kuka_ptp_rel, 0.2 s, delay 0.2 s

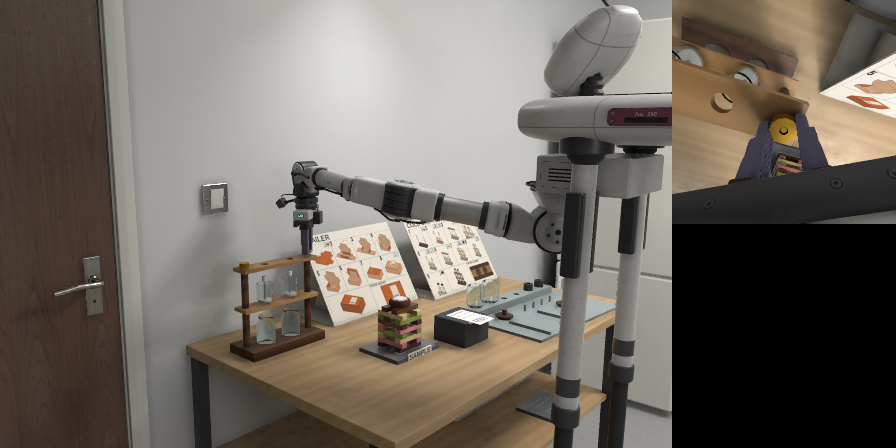R joints -37 100 90 45 83 97 142, 900 175 1044, -1 0 -100, 51 -86 0, 25. Torso joints 682. Base. Camera -398 1370 1419, 69 -70 -17, -71 -70 -1

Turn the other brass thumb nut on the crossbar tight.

PTP_REL {A1 0.20, A2 0.02, A3 0.08, A4 -0.29, A5 0.08, A6 0.19, A7 1.35}
GRIP(0.2)
